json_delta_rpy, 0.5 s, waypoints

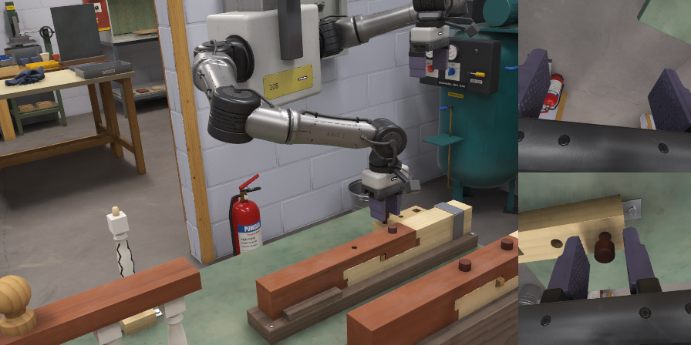R 556 -198 75, 0 0 -100, -20 -98 0, 34. L 491 87 340, 0 0 -100, 0 -100 0, 94. Base. Camera 1194 -1134 609, -70 62 -35, 69 72 -8

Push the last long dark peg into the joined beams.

{"right": {"position": {"x": 0.1, "y": 0.2, "z": 0.0}, "rotation": {"roll": 0.2, "pitch": -0.1, "yaw": 0.0}, "grip": 0.01}, "left": {"position": {"x": -0.6, "y": 0.2, "z": 0.2}}, "base": {"forward": -0.1, "left": -0.4, "turn_left": 0.0}}
